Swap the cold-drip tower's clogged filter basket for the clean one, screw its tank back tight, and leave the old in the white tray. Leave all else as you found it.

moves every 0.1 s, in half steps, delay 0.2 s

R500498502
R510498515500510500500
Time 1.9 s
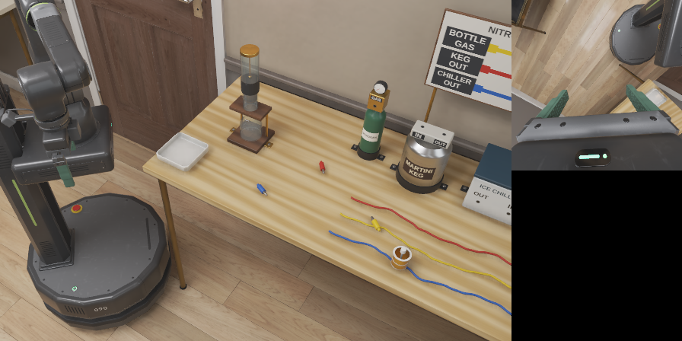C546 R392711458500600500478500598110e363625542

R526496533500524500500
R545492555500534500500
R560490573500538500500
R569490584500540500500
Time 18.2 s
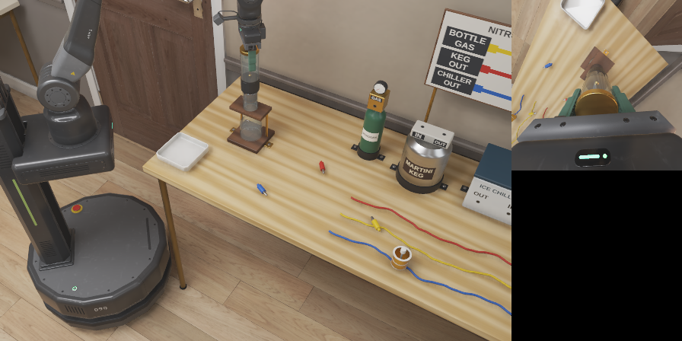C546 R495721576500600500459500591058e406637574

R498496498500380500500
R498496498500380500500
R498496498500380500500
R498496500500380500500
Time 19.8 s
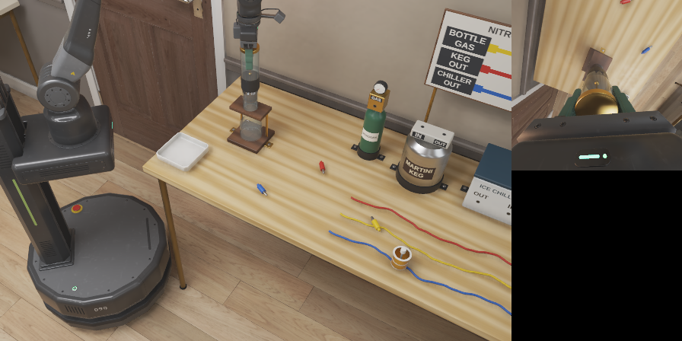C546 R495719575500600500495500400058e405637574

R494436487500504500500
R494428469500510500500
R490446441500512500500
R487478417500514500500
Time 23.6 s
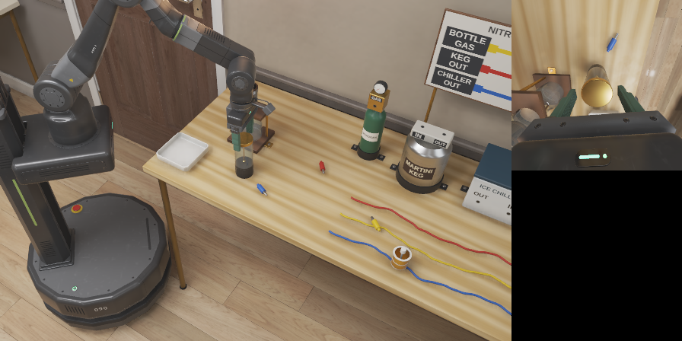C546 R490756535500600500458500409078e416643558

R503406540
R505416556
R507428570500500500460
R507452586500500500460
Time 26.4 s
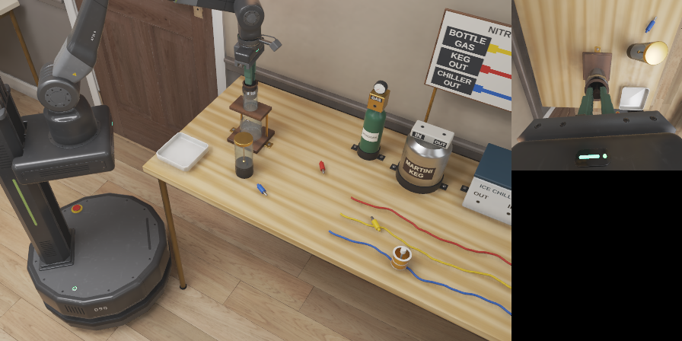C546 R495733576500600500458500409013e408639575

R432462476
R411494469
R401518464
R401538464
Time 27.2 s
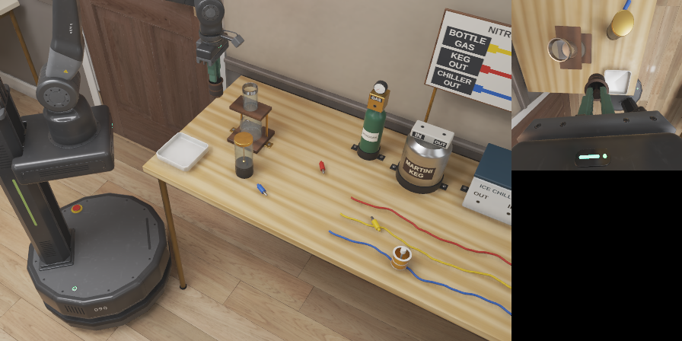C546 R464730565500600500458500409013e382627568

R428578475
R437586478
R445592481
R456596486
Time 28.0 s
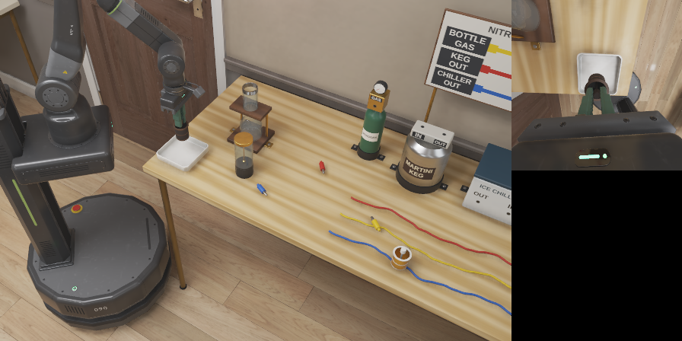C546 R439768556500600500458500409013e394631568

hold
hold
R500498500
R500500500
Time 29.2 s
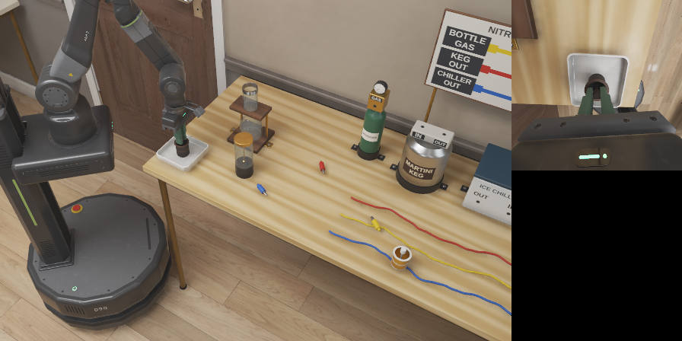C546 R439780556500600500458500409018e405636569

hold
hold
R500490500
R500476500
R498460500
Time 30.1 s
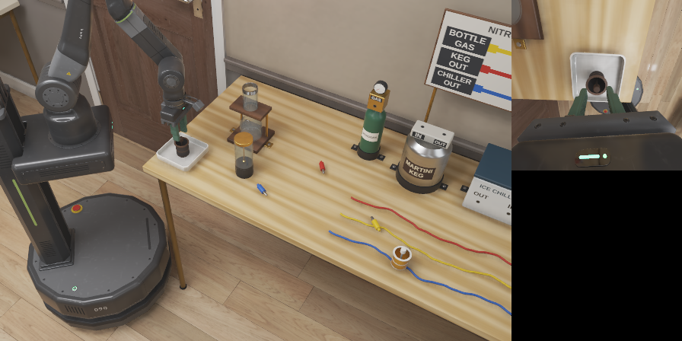C546 R439772556500600500458500409036e395631568

R498488500
hold
hold
hold
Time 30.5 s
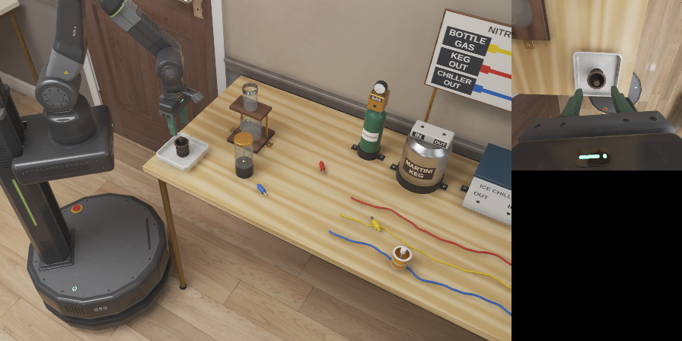C546 R439767556500600500458500409053e391630567

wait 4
R500500502
hold
hold
hold
B499497500
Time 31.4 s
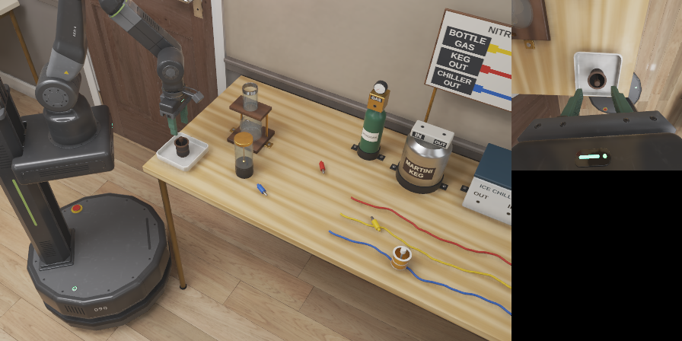C546 R439767556500600500458500409053e391630567

R498500500 B495488500
B489475500
B483462500
B479452500
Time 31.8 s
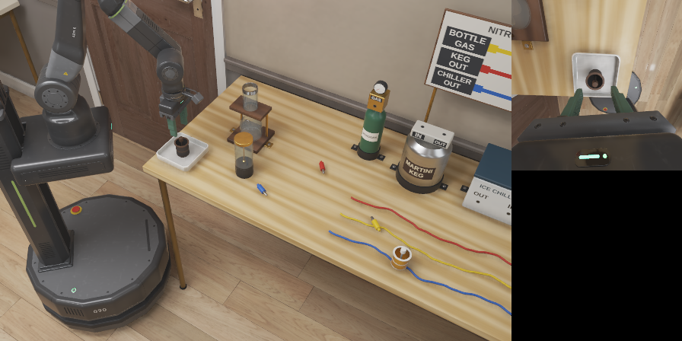C546 R438767551500600500458499409053e390630562

B477447500
B476445500
B477446500
B479451500
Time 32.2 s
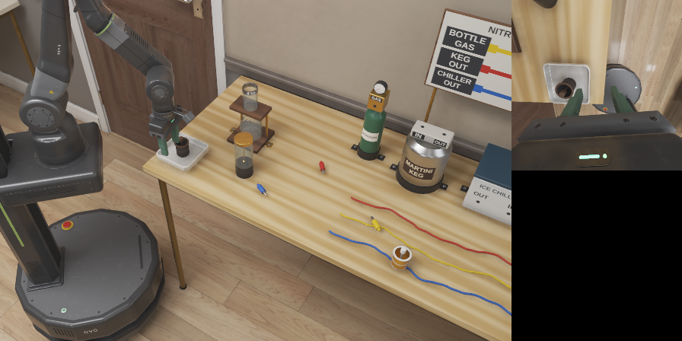C546 R433767527500600500458500409053e386630538

B482460500
B487471500
B493484500
B499494500
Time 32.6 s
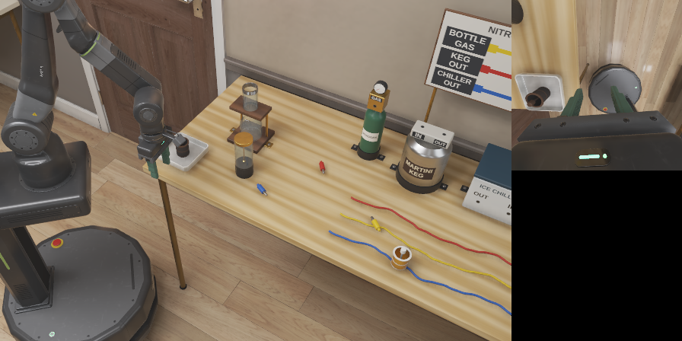C546 R429767507500600500458500409053e382630519

B506494500
B513486500
B519476500
B525469500
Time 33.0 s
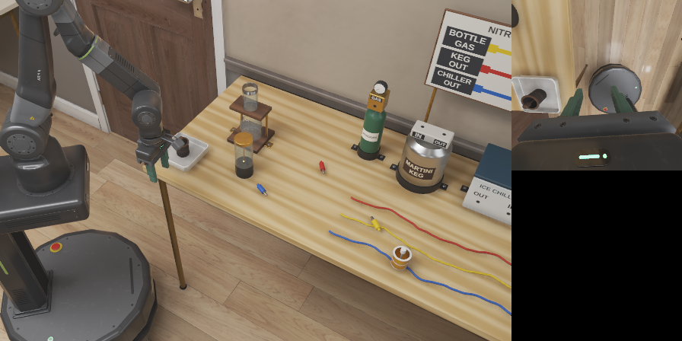C546 R432767505500600500458500409053e385630516

B531462500
B535457499
B539453499
B541450500
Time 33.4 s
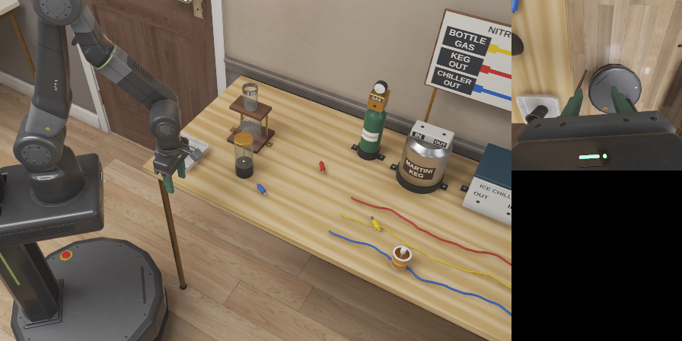C546 R448767492500600500458500409053e401630503

B543449500
B543448500
B542449500
B540451500
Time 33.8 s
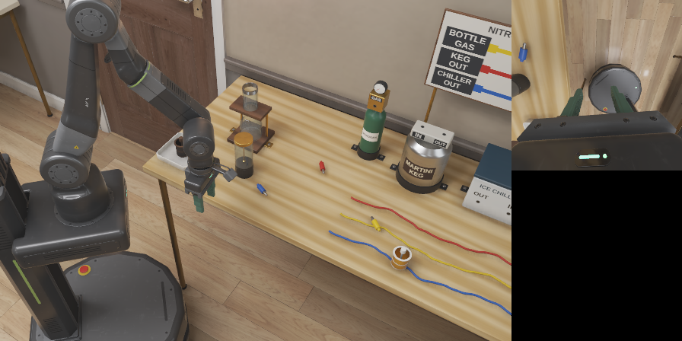C546 R471767474500600500458500409053e423630485

B537455499
B533460500
B528466500
B523473500
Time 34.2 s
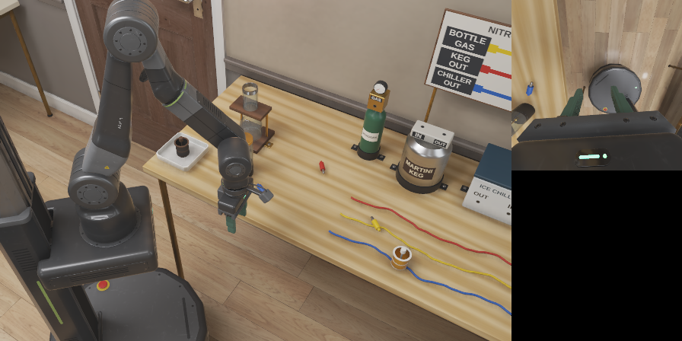C546 R491767458500600500458500409053e443630469

B517480500
B510488500
hold
hold
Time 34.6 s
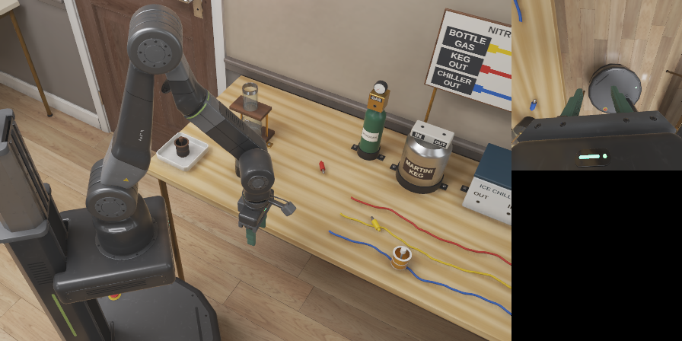C546 R501767450500600500458500409053e453630462

hold
hold
hold
hold
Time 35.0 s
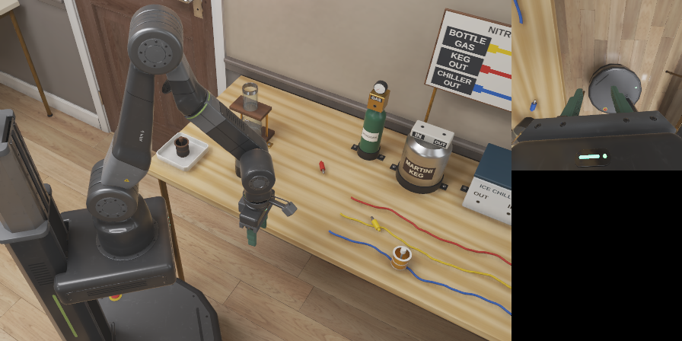C546 R500767451500600500458500409053e453630462

hold
R524500499
R552502497
R582504496
R600504495
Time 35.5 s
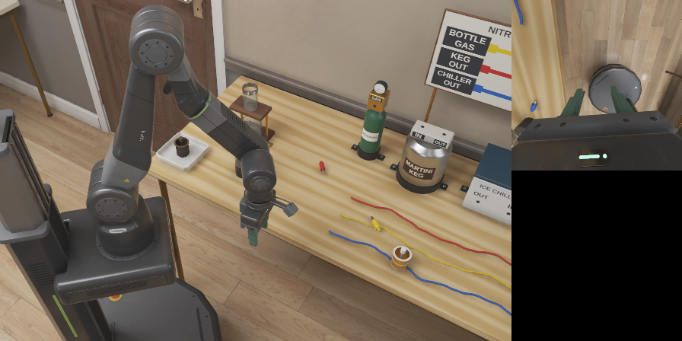C546 R504767450500600500458500409053e457631462

R610502496
R610502496
R610504496
R612504496
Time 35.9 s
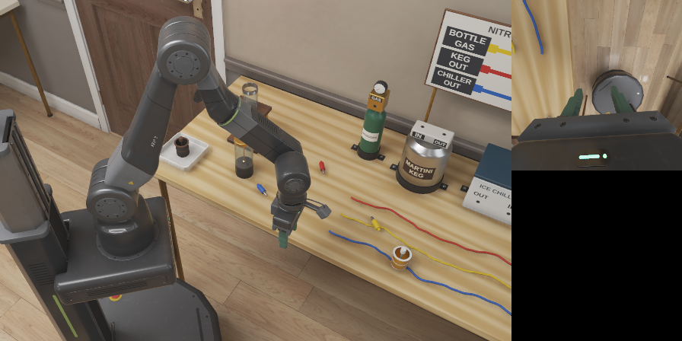C546 R526768449499600500458500409053e471639462

R612502496
R610502494
R610502494
R610504496
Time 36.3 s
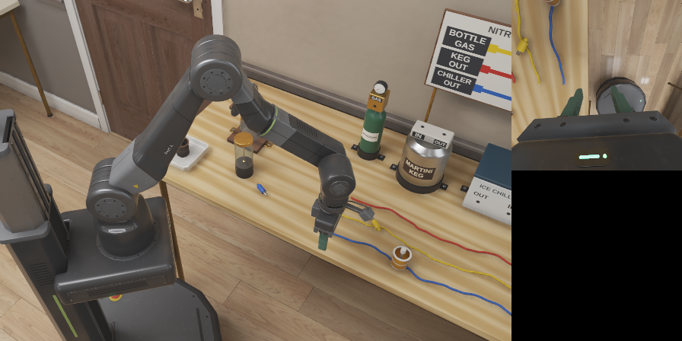C546 R551769448499600500458500409053e485650461

R610504496
R610502496
R610502494
R604502495
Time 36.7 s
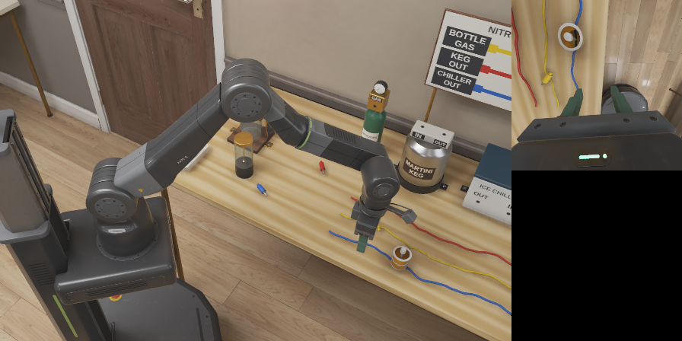C546 R575770447499600500458500409053e499665461

R582500497
R556498499
R528498500
R508498501
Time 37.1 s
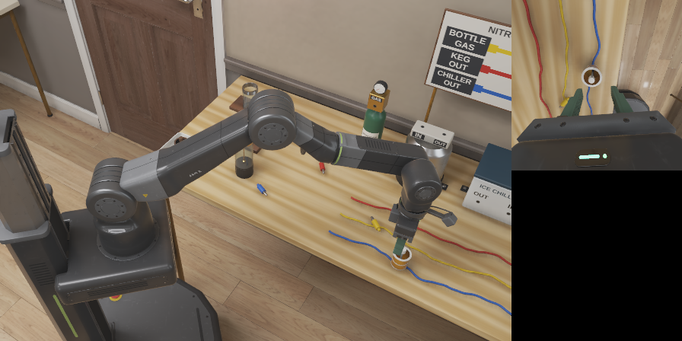C546 R595771446499600500458500409053e510682460

hold
R498498500500500498500
hold
hold
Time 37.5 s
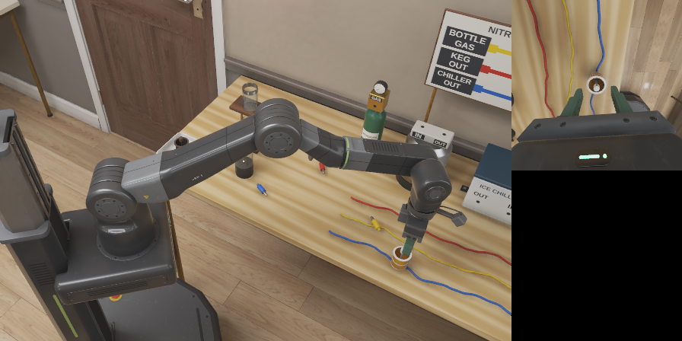C546 R597771446500600500458500409053e510683460

hold
hold
hold
R496496502
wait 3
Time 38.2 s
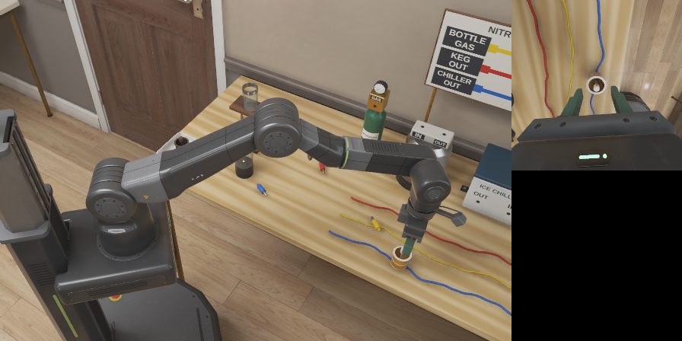C546 R597771446500600500458500409053e510683460

R494512503
R491524505500500500480
R491536505
R493540505
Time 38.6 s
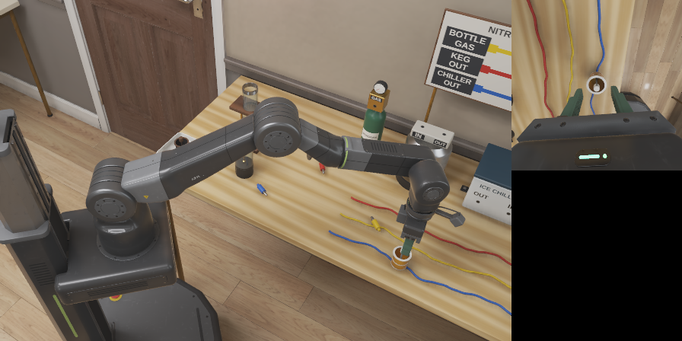C546 R597773446500600500458500409053e510683460

R494534503
R496522501
R498508500
hold
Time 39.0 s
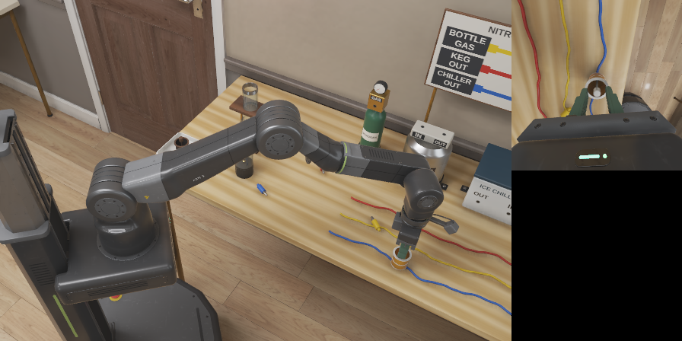C546 R596781447500600500458500409033e511685461

R498498500500500500467
hold
hold
hold
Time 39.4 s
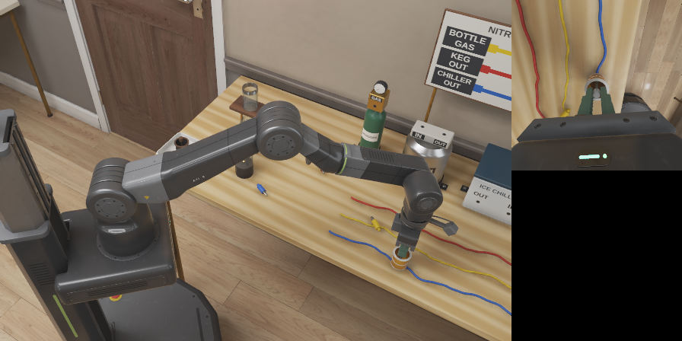C546 R596781447500600500458500409013e512686461

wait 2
R495478507
R488458516
R469444538
R449446559
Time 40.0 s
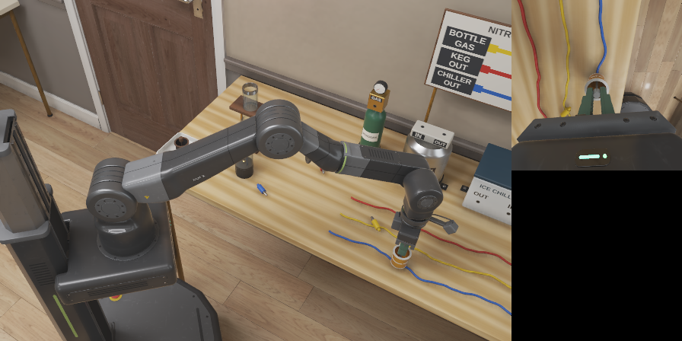C546 R595777448500600500458500409012e510682461

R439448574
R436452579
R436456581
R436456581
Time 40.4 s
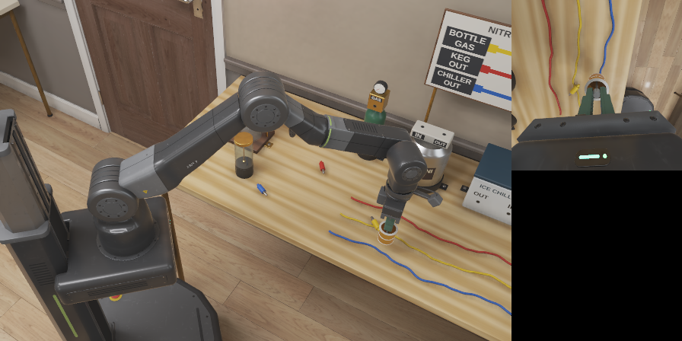C546 R583766463500600500458500409012e500667469

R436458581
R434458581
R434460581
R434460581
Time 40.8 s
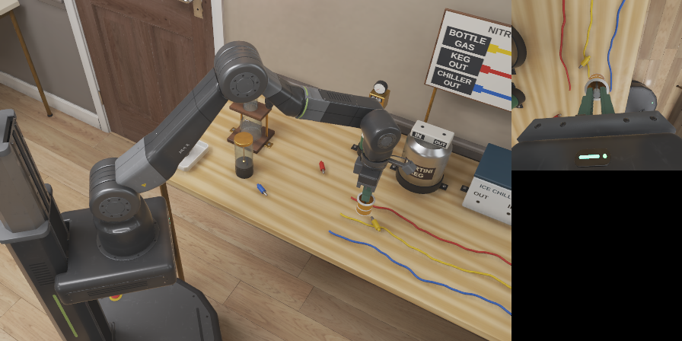C546 R570757480500600500458500409012e488654477

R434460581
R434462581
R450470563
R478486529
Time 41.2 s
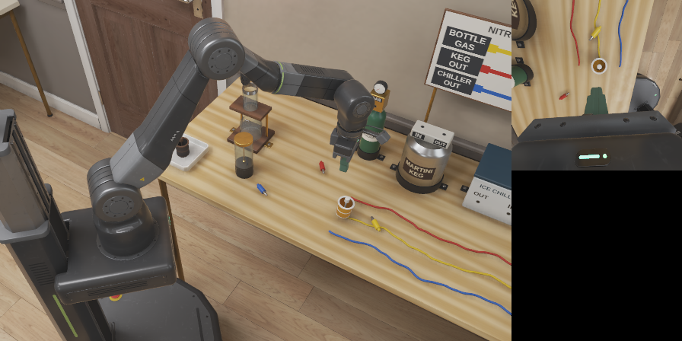C546 R556749498500600500458500409000e475646483

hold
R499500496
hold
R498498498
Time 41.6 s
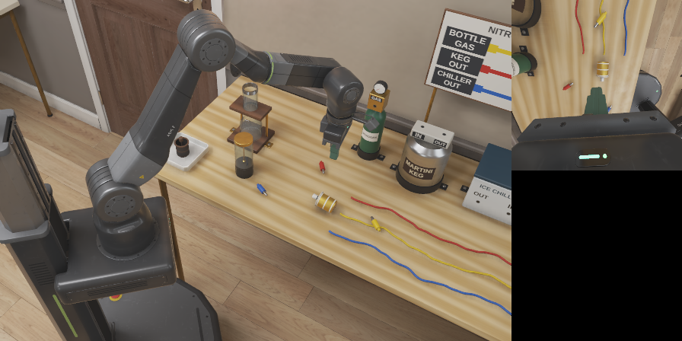C546 R553747502500600500458500409000e473644485

R498500500500500500540
R494510501497502494540
R486526502494502485540
R480538503491504479540
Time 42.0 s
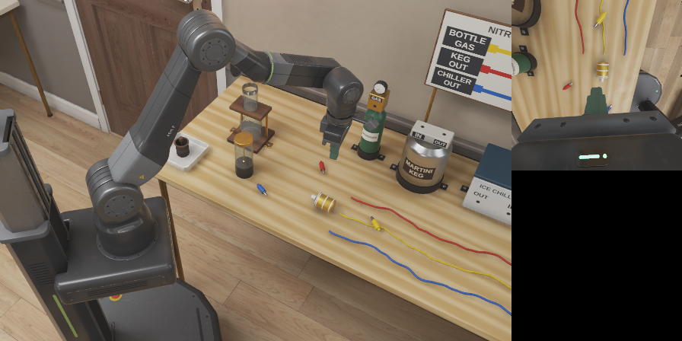C546 R553748502501600499457500410000e473644485

R476544505489506477540
R476544503487506475540
R476544503487504475520
R476544503487504475500
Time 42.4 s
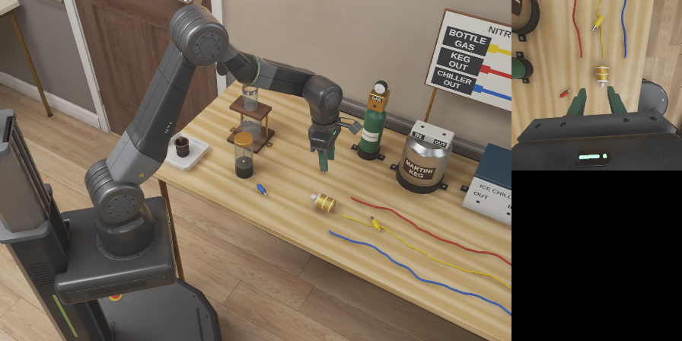C546 R548758503517598491454500411059e469643489

R476546503487506475500
R476546503489506475500
R476544503489506475500
R474544503487504477500
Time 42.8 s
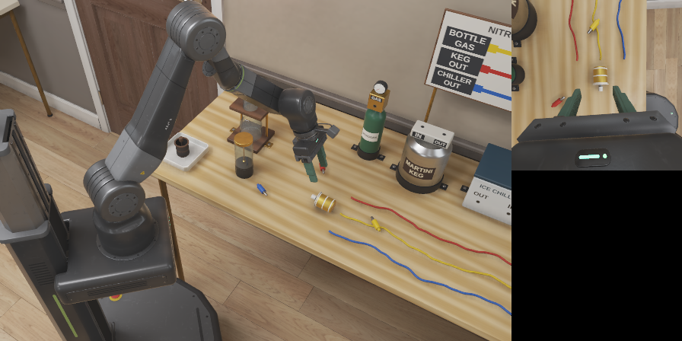C546 R543768504534592480451500413060e468644494

R474544505489504479500
R476540505492504483500
R478534505495502489500
R486520502
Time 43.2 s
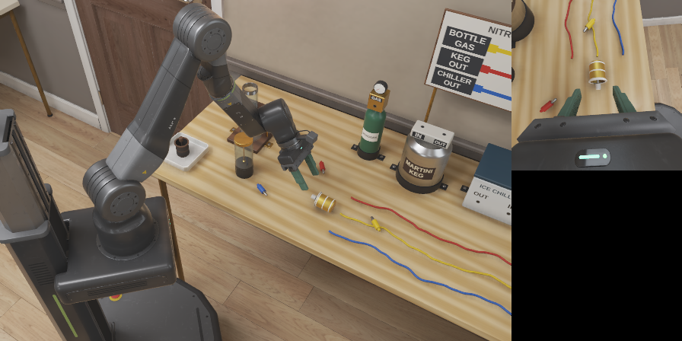C546 R538777505546584471448500415060e471650501

R494506499
R498500498
hold
hold
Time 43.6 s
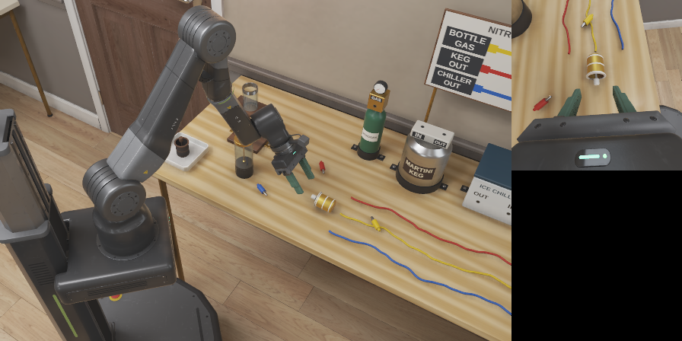C546 R536780506548583470448500415060e472651502

hold
R500498498
R501498496
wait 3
R505512493500500498475
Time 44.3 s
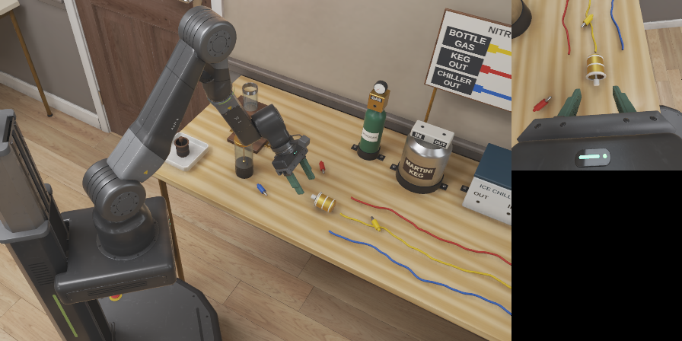C546 R537780506548583470448500415060e472651502

R513526490
R521536487
R522538485
R518532486500502500500
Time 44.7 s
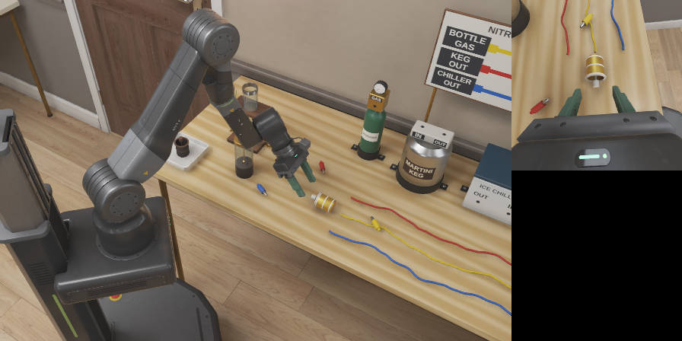C546 R539784504548582470448500415037e477655502

R511522491
R503510496502502500500
hold
hold
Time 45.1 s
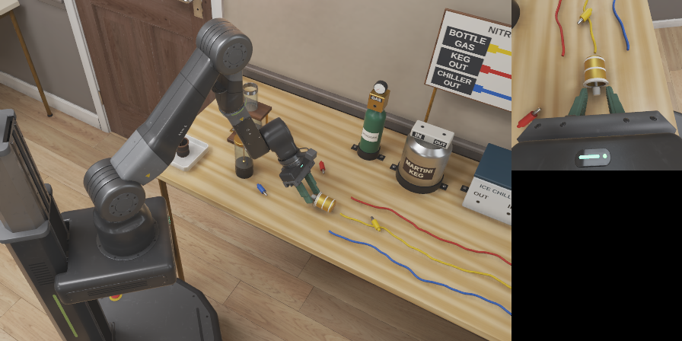C546 R542791502548582470447500415035e482660502

R498498498500500500466
hold
R500498498
hold
hold
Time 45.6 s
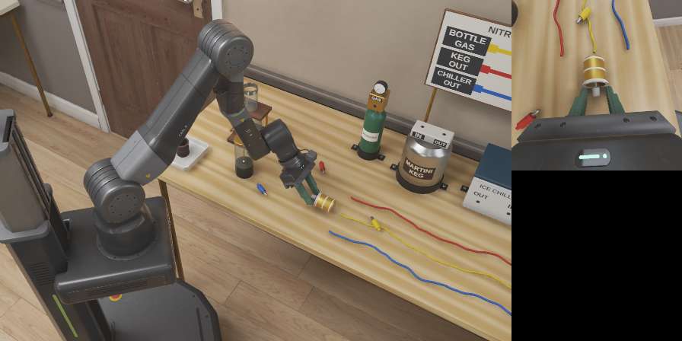C546 R542791502548583470446500416032e482660502

hold
hold
hold
R498476498
R496450501
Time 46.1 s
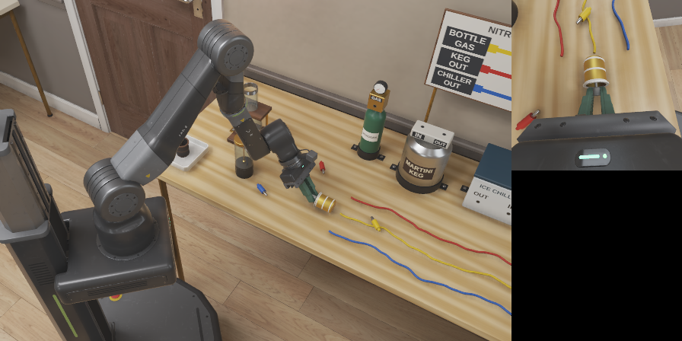C546 R542791502548583470446500416013e482660502

R489432511500496500500
R485428524501496504500
R478436533508498515500
R473448538516502528500
